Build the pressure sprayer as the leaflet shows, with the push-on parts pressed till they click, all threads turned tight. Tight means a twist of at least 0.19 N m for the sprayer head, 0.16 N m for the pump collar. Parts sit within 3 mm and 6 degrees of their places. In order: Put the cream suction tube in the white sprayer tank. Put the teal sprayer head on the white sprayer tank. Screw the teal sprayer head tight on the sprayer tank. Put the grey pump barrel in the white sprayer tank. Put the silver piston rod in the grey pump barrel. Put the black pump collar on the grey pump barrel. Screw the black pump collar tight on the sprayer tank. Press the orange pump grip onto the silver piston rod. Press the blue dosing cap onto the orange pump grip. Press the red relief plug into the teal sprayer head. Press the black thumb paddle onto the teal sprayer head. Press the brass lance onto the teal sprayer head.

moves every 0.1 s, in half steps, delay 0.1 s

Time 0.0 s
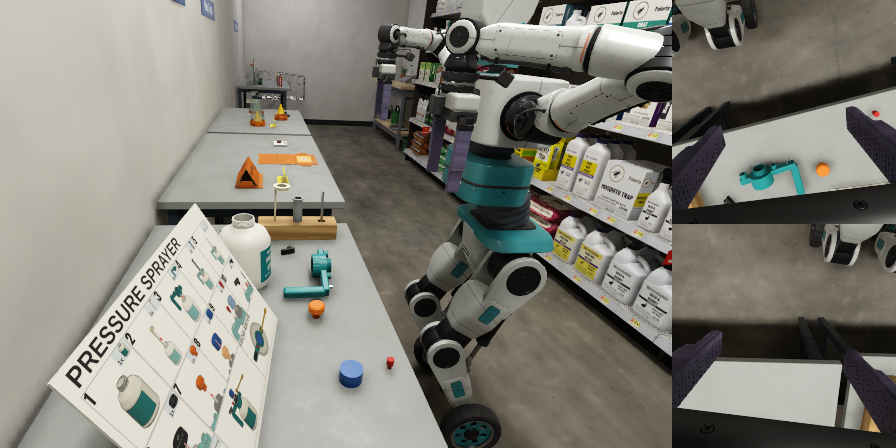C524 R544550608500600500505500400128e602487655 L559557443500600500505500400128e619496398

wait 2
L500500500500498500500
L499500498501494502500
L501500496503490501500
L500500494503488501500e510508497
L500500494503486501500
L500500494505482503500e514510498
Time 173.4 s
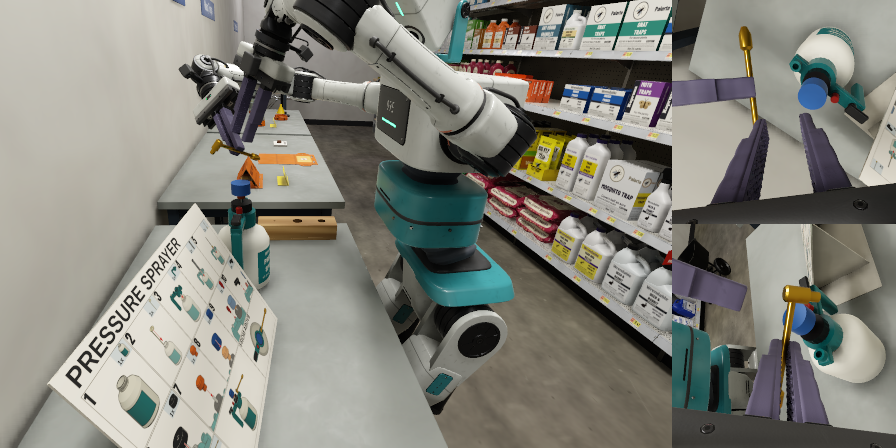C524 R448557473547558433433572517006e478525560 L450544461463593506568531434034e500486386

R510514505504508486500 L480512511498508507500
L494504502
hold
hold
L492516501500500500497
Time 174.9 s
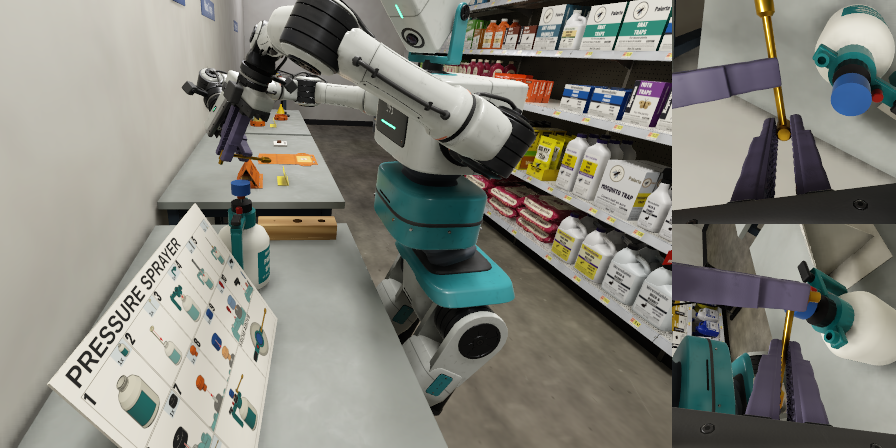C524 R451560475549554432445580524006e480528563 L440558466459591506561532428014e495494392

R500500500
hold
hold
R500500500500500500517
hold
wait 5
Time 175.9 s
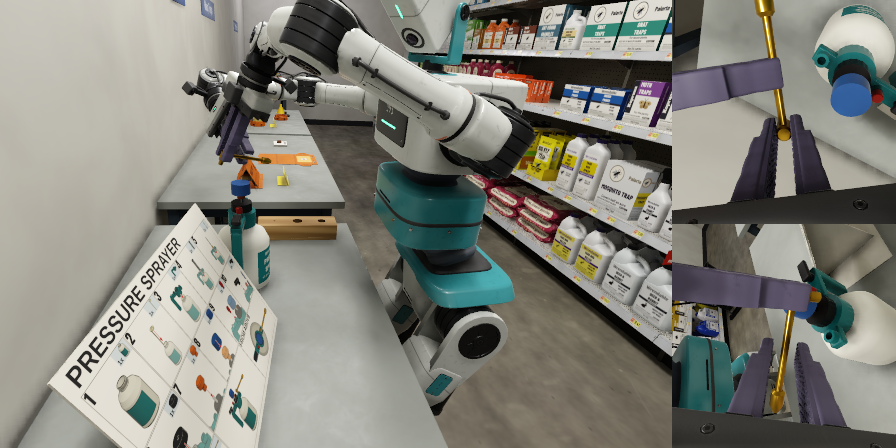C524 R451560475549554432445580524023e480528563 L440559465459591506561532428014e495494392

hold
R488488516
R477476533
R472468545505500503500
R472470555511500507500 L500500500500498500500
R474474574525500517500e506458506 L504502499504488494500
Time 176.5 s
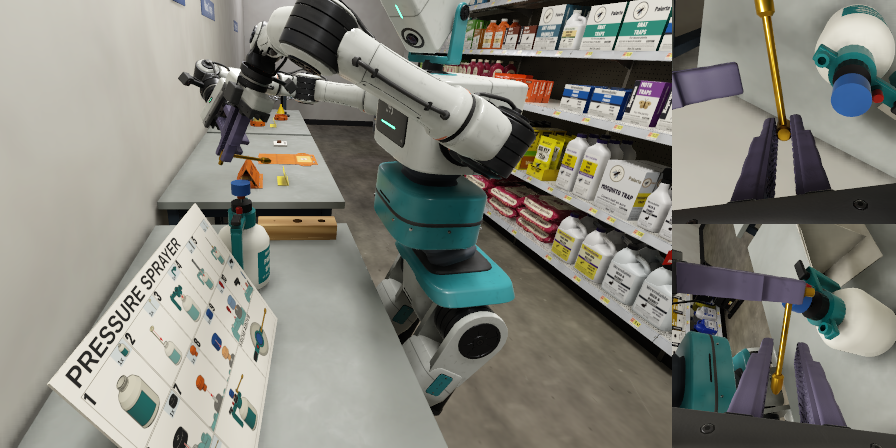C524 R446555483548556433444579526023e480526562 L439558466459591506561532428014e495494392

R477482590538498526500e517444513 L508506499508476487500
R482486594541500529500 L515510499512460477500
R486490587538500526500 L519512500514446472500
R489492564530500520500 L521514501513436468500
R492496540521498514500 L523516499510432467500
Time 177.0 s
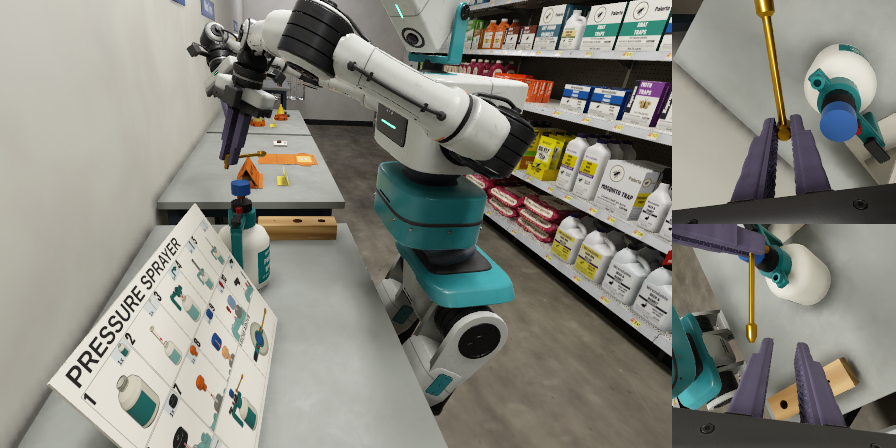C524 R440550505532583455429553547023e484514566 L443561465475597503587524457014e494496395

R496498520 L523514499507436468500
R500500506503500503500 L518512498504444473500
R500500500 L511510501500456481500
R499500498500500500500 L506506500498470486500
L504504501499486492500
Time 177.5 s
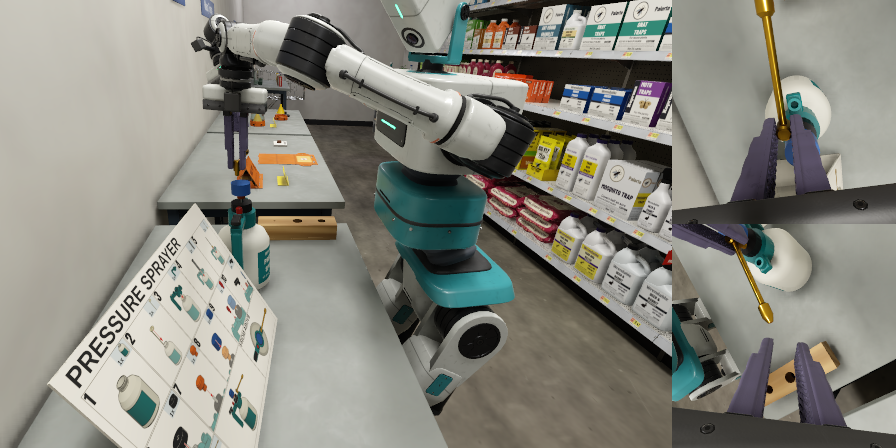C524 R440550509528588461426545550023e486512567 L448564465498600500600502507014e492500403

hold
hold
hold
L509516501499502503500
L516534503
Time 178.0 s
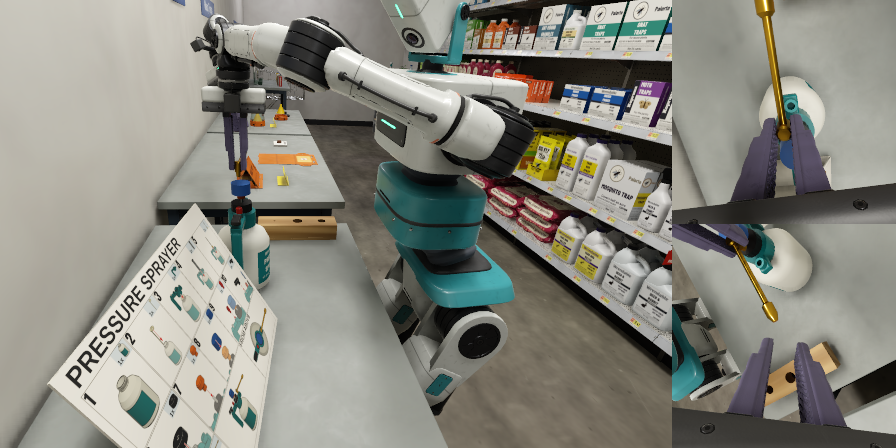C524 R440550509528588461426546550023e486512567 L448565465501600500599499511014e492501404

L513550502
L504558501
L500550500
L500536500
L500528500
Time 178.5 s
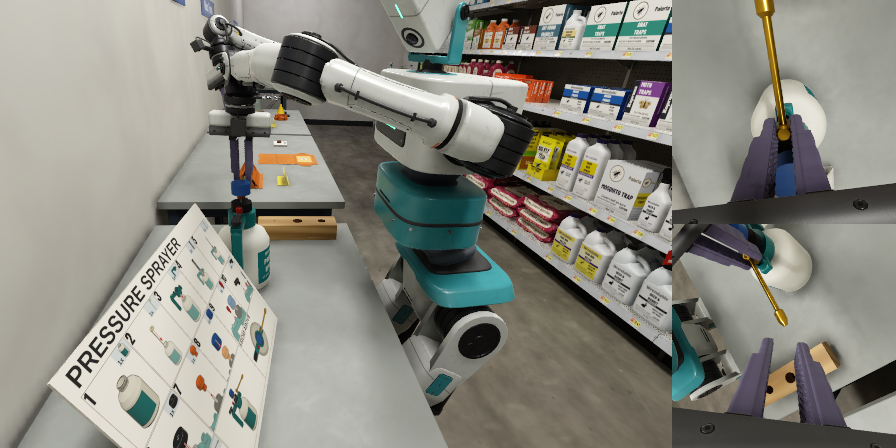C524 R440550509528588461426546550023e486512567 L450578466500600499599500510014e490506402

L500526500
L500528500
hold
hold
hold
L491514497
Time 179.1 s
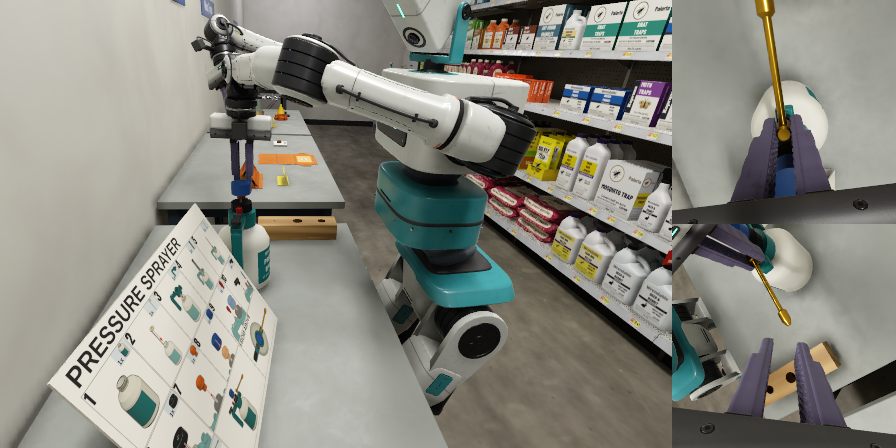C524 R440550509528588461426546550023e486512567 L450579466499600500599501511014e490507402

L484500495501500496500
L484482495499498498500
L493462498
L501446502
L500448500e510470505
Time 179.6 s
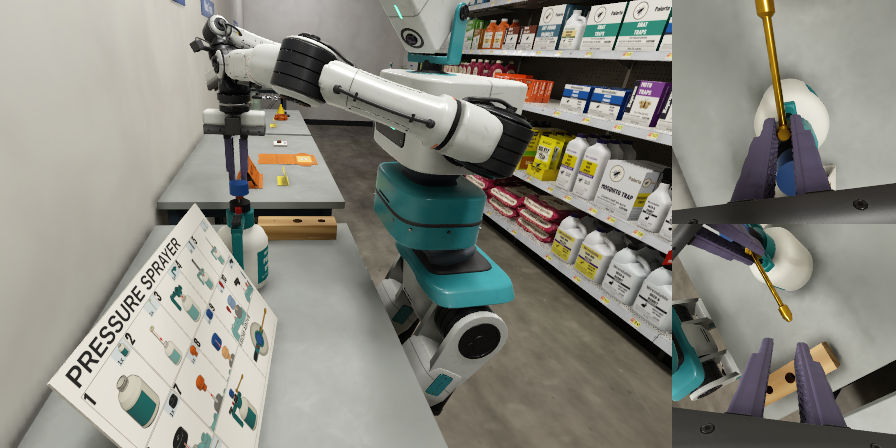C524 R440550509528588461426546550023e485512567 L448575465500600500599500511014e490506403

L498456501
L500466500
L500482500
L500494500
R500500500
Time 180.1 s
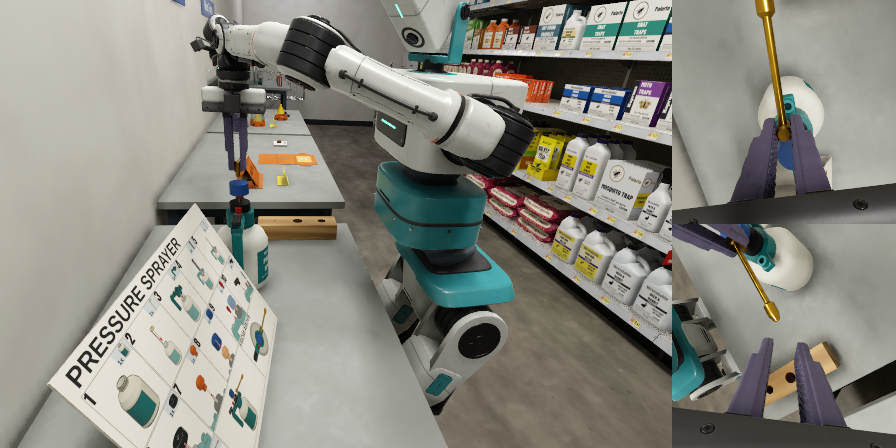C524 R440550509528588461426546550023e486512567 L448564465500600500599500511014e492501405

hold
L503502501
L505520503504496501500
L508540504504492501500
L507554502504494501500
L503556501
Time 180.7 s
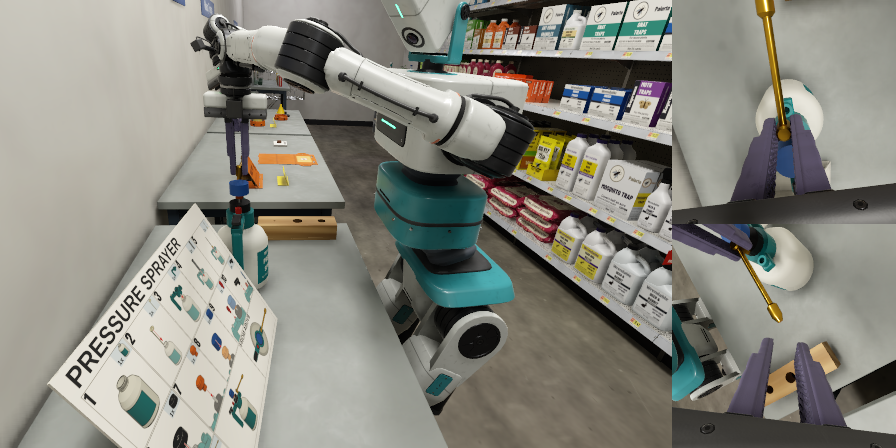C524 R440550509528588461426546550023e486512567 L449569466500600501599500514014e491502403

L500546500
L500534500
L499528498
L499524498
L500514500
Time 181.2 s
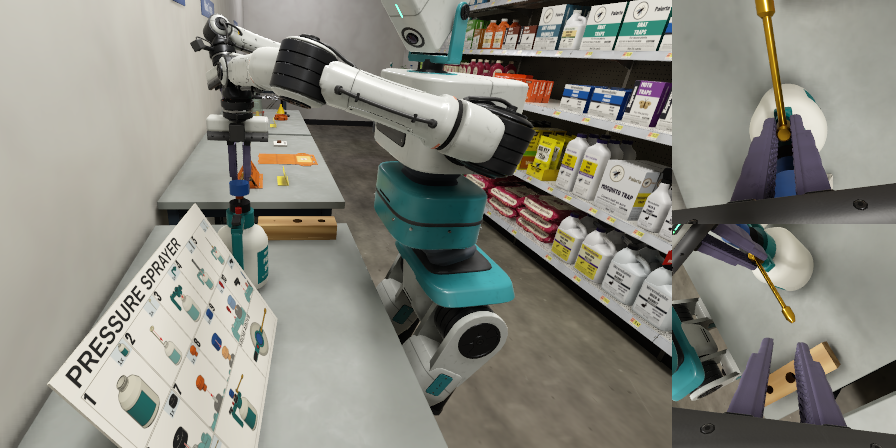C524 R440550509528588461426546550023e486512567 L449580466500600502599500515014e489507401

L500506500
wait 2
L500512500
L500518500
L500528500
L500536500
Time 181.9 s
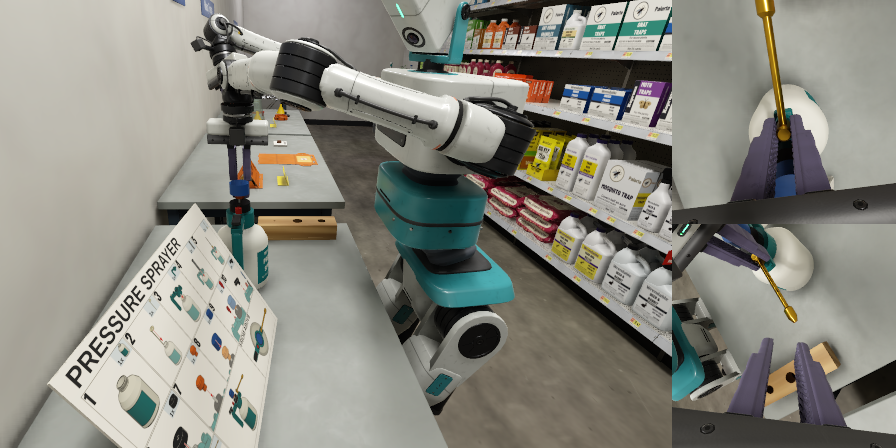C524 R440550509528588461426546550023e486512567 L449581466500600503599500515014e489508401

L500538500
L500532500
L500522500
L500512500
L499500498
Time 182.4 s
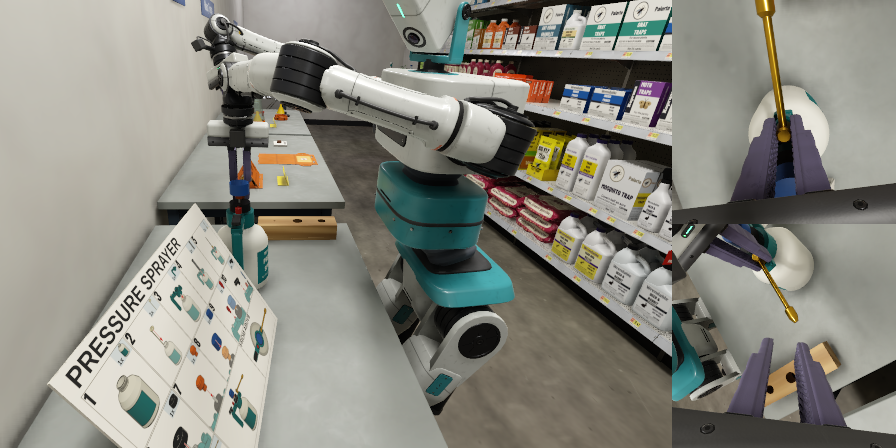C524 R440550509528588461426546550023e486512567 L449582466499600503599500515014e489509400

L499490498
L502486499
L502488499
hold
hold
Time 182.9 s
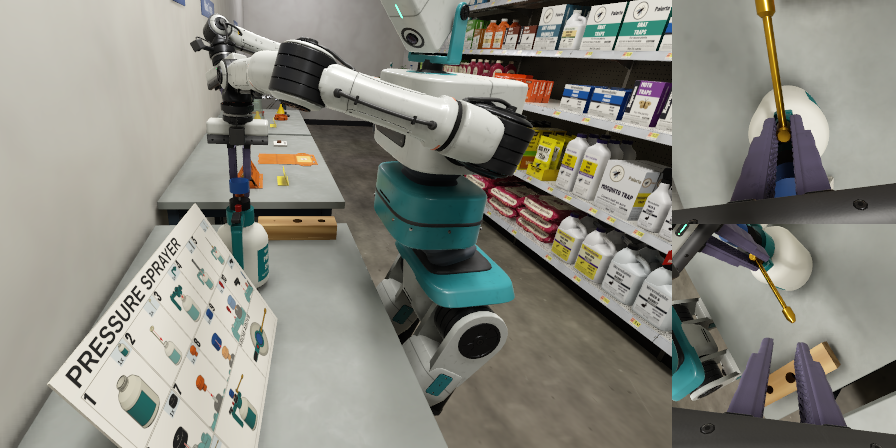C524 R440550509528588461426546550023e486512567 L449581466500600503599500515014e489508400

hold
hold
L500496500
L500494500
hold
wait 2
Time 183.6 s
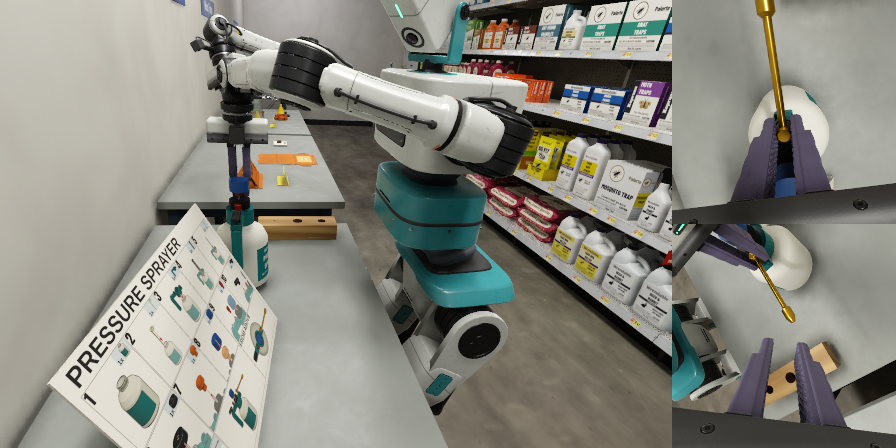C524 R440550509528588461426546550023e486512567 L449580466500600503599500515014e489508400

L500504500
L500508500497500499512
hold
hold
hold
hold
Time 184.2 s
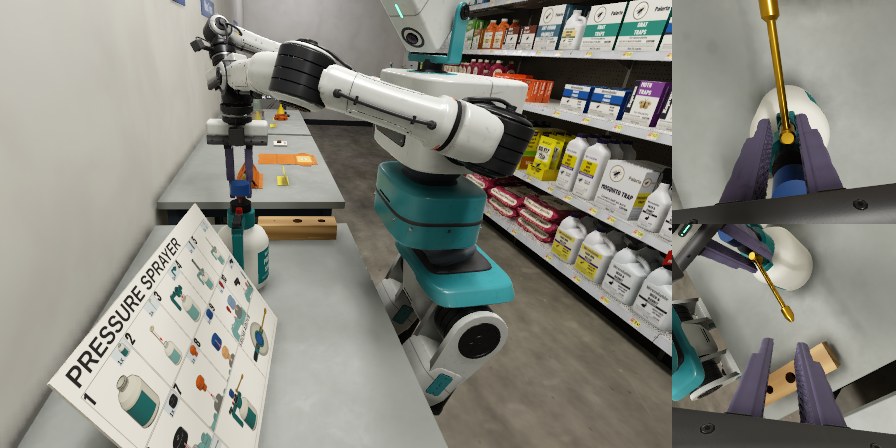C524 R440550509528588461426546550023e486512567 L449581466500600502599500515026e489508401

hold
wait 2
L502502499
L502504499
hold
hold
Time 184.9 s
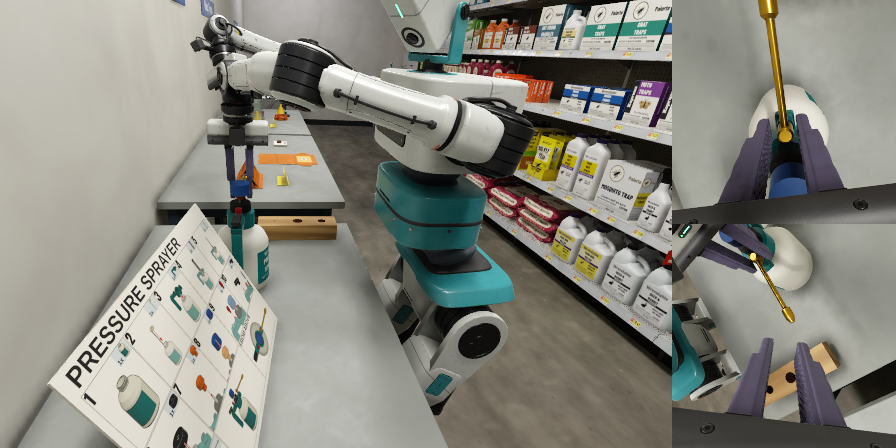C524 R440550509528588461426546550023e486512567 L449582466500600502599500515026e489508401

hold
L500480500
L500456500
L500434500
L500422500500500500514
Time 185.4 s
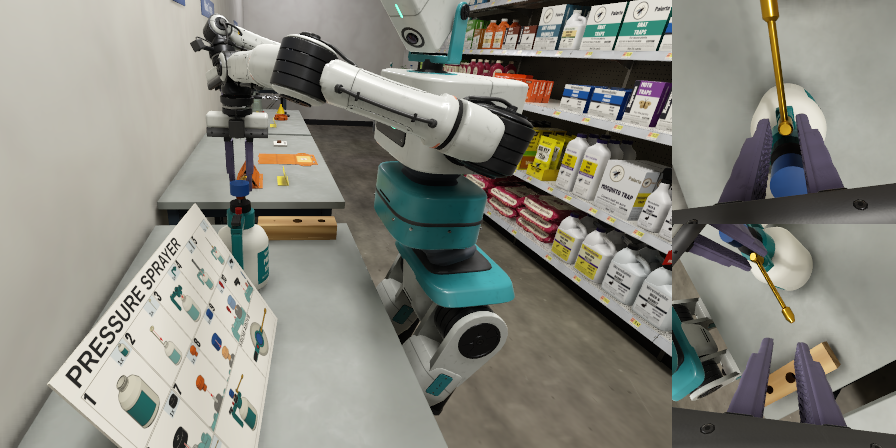C524 R440550509528588461426546550023e486512567 L449576466500600502599499515026e490506401

L499404498
L500390500
L503390501
L502404499
L500428500
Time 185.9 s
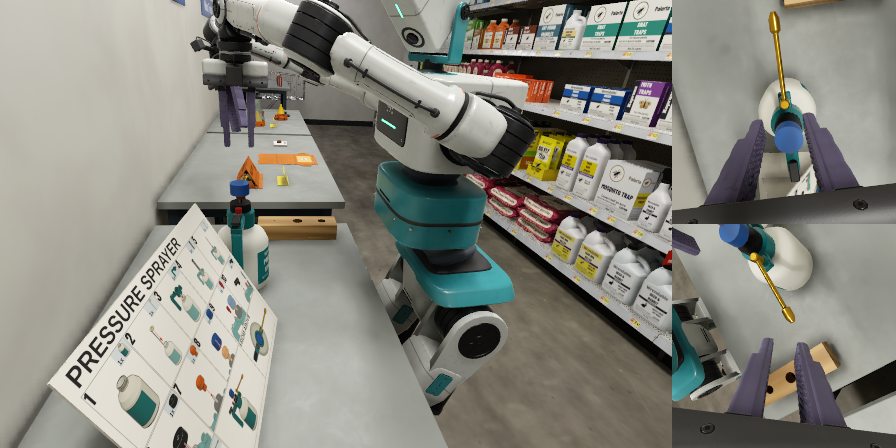C524 R440550509528588461426546550023e486512567 L449548466500600502599500515040e494495405

L500452500
L500476500
hold
hold
hold
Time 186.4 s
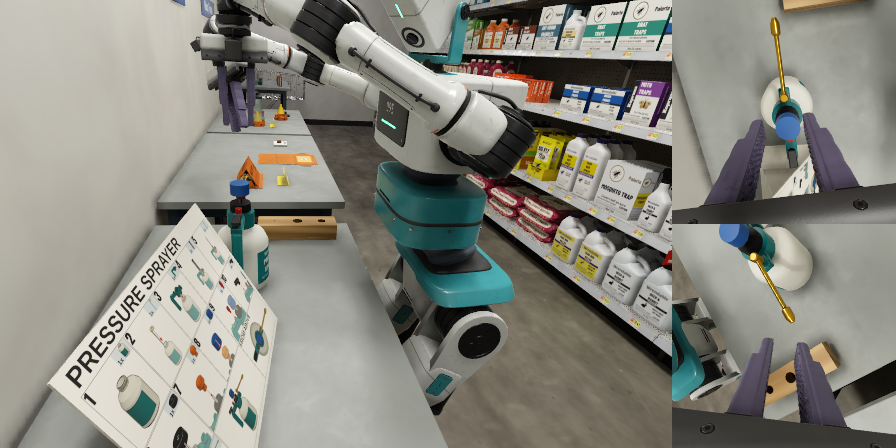C524 R440550509528588461426546550023e486512567 L449539466500600502599500515040e497491409

hold
hold
hold
hold
hold
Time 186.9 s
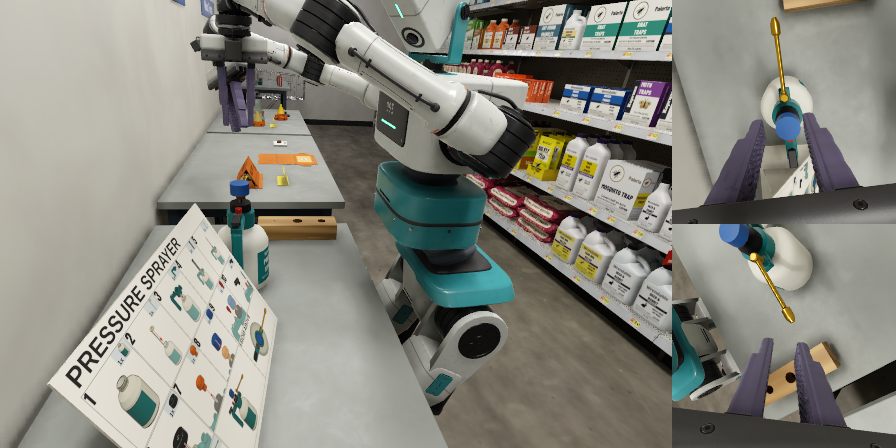C524 R440550509528588461426546550023e486512567 L449539466500600502599500515040e496491409

hold
hold
hold
hold
hold
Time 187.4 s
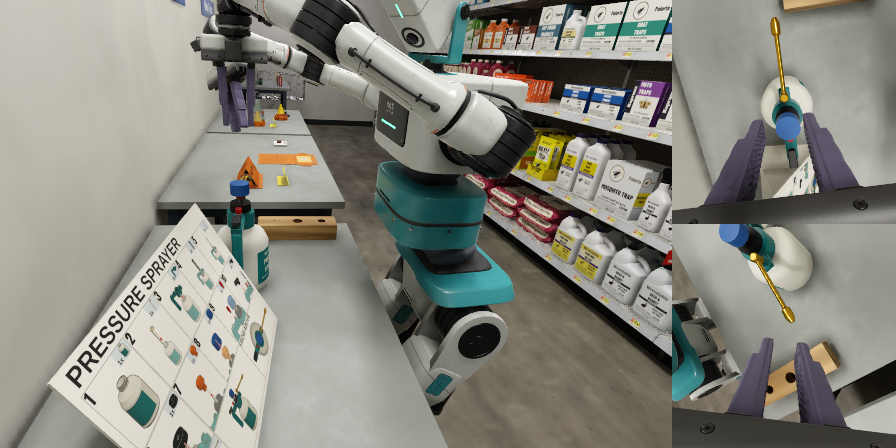C524 R440550509528588461426546550023e486512567 L449539466500600502599500515040e496491409

done
